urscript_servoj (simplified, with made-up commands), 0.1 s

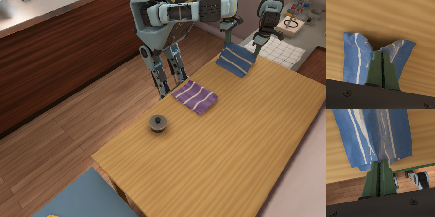R joints 133 -5 -102 106 -88 76 -69, 360 97 992, 26 0 -97, 0 -100 0, 3. L joints 124 23 -104 85 -79 83 -120, 543 105 989, 0 2 -100, 0 -100 -2, 1. Torso joints 440. Base. Camera 835 -1016 1745, -42 47 -78, 74 68 1
right: servoj([2.3255, -0.0937, -1.7889, 1.8568, -1.5406, 1.3274, -1.2055])
right: rq_move(249)
left: servoj([2.1722, 0.3936, -1.8086, 1.4864, -1.3799, 1.4458, -2.0878])
left: rq_move(252)
set_torso([0.440])
set_base([0.000, 0.000, 0.0000])

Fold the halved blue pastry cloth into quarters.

right: servoj([2.3760, -0.1035, -1.7102, 1.8156, -1.4624, 1.3894, -1.2433])
right: rq_move(255)
left: servoj([2.2291, 0.4247, -1.7717, 1.5038, -1.3363, 1.5155, -2.0997])
left: rq_move(253)
